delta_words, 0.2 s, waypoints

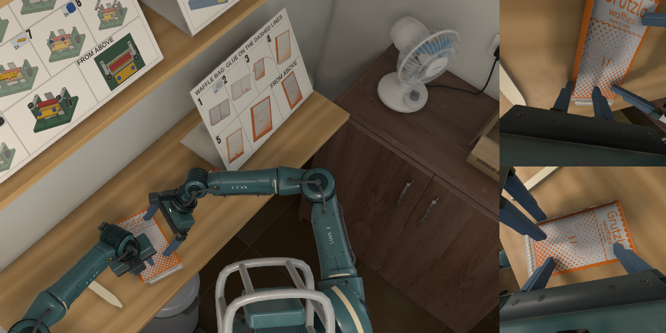R -133 1535 774, -48 83 -28, -50 0 87, 109. L -165 1527 677, 20 97 14, 83 -24 51, 36. Base. Camera 1551, 6 84 54, 100 -7 0

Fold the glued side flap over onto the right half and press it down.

R down 12 cw 1 tipright 1 open 1 L right 5 down 2 away 5 tipaway 2 tipright 3 close 1 B500500500
